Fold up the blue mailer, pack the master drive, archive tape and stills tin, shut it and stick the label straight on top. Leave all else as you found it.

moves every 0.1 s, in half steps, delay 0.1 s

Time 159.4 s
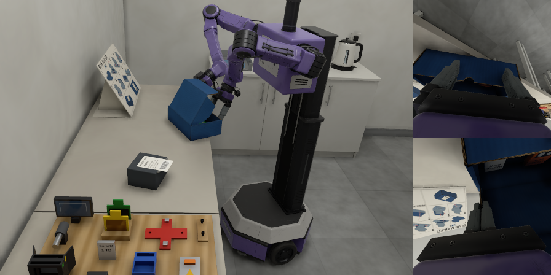C529 R483671670424548456551502414006e512591758 L519690650462590479548500412094e541588596

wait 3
R495504496 L491500494498500501500
R488504493500502500500 L482500488498500504500
R478506486498504504500 L469500480496502505500
R466510479496506505500 L458502473497504507500
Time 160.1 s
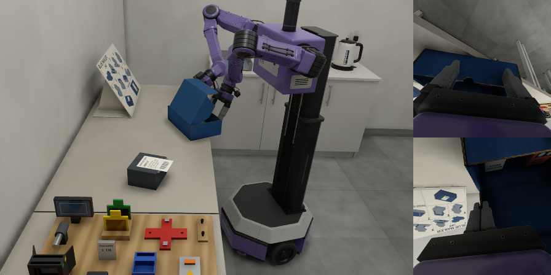C529 R483671669424548456551502414006e512592757 L518691649461589478548500412094e541588596

R454512471493508507500 L445502465496506508500e504504473
R446512467493510507500 L435502458496506508500e505506468
R441514463492512510500 L430502451496508508500e506510462
R438512462494512509500 L427502450496508508500e506510459
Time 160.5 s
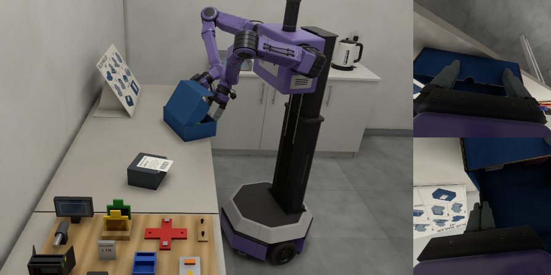C529 R476672666420543457548501412006e508595751 L510691644457587477546500411094e541589592

R441512463494510509500 L431500453497508507500
R449512467494510509500 L440500459497506507500
R461510476 L454500468
R472508483496506505500 L472498480499504503500
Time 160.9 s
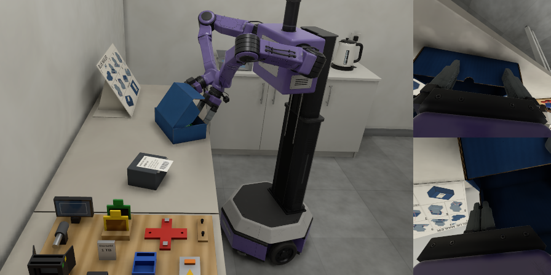C529 R469673661416538460543501410006e506598746 L500691638453586478543500410094e542590587

L503480498
L531456513
L544434521502502496500e517452493
L541418521505500489500e524446481
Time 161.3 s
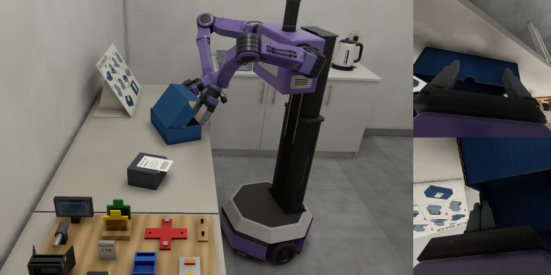C529 R465674659415535462541500409006e505600743 L500688636452585479541500409094e544586586

L527398515508500480500e534444465
L517384510511500473500e540444456
R500504500500500500500 L506382508512500472500e542450455
R500506500499500503500 L496392505512500472500e535464459
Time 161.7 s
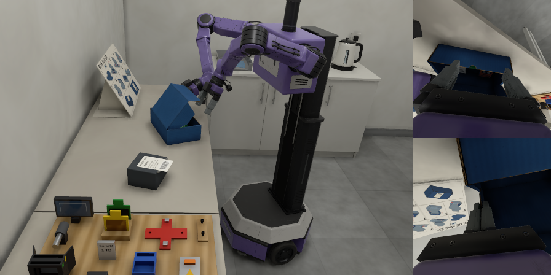C529 R465674659415535462541500409006e505600743 L504673639460590482541500409094e549578580

R501506502498500504500 L480410499512500472500e523484467
R501508502498500504500 L461426493513500469500
R501508502499500506500e497502488 L439436486515500465500
R501508502499500506500e495494479 L423442480517500462500
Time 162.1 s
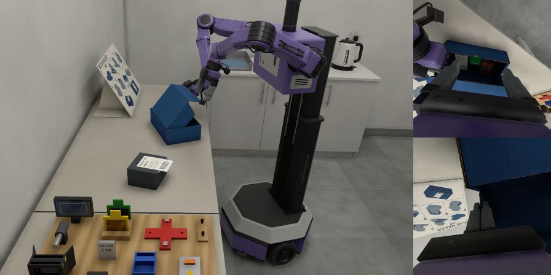C529 R466675659414533461541500409006e505602743 L501659638474596488541500409094e552576576

R501508502499500506500e494486470 L413454479517500464500
R500506500498500504500e495486472 L412470481516500467500
R500504500498500504500e496490481 L414492484514500474500
R498504501e498494489 L421508487510500479500
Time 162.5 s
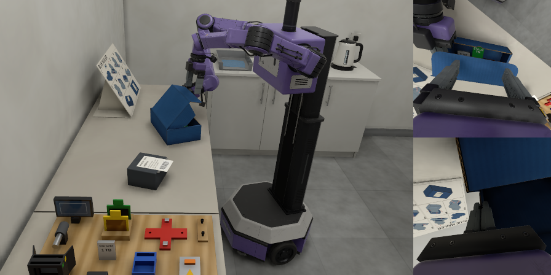C529 R466676659413530461541500409006e504600740 L490652636490599495541499409094e549580577

L440520490
L462526494503500493500
L482522498
hold
